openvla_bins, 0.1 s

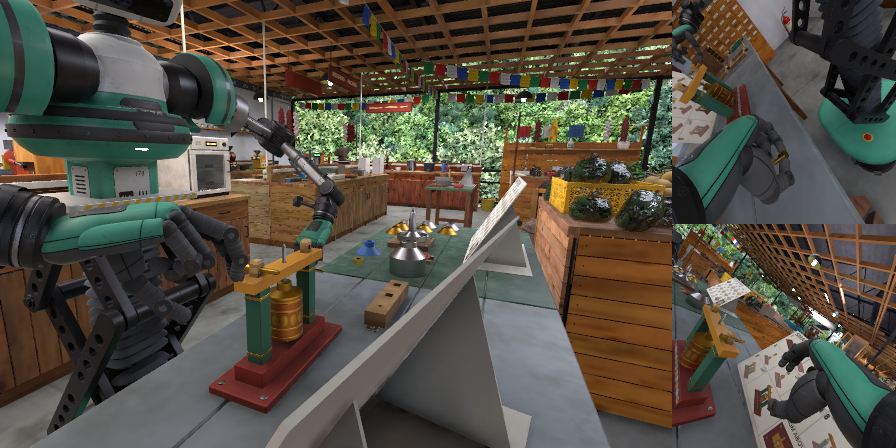R -134 67 362, 52 75 40, 74 -63 22, 50, tips 15 14 124, 23 79 125, 6 79 125, -10 40 66, -21 39 59. L -75 123 912, -2 98 18, 46 -15 87, 1, tips 17 -35 106, 19 -57 108, 6 -45 63, -10 -43 56, -22 -42 51. Base. Camera 336, 1 -98 -19

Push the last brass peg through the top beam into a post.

128 128 128 128 128 128 132 128 128 128 128 128 128 128 128 128 128 128 128 128 128 128 125 121 111 128 127 129 0 128 128 128 128 128 128 128 128 128 128 128 128 128 128 128 128 128 128
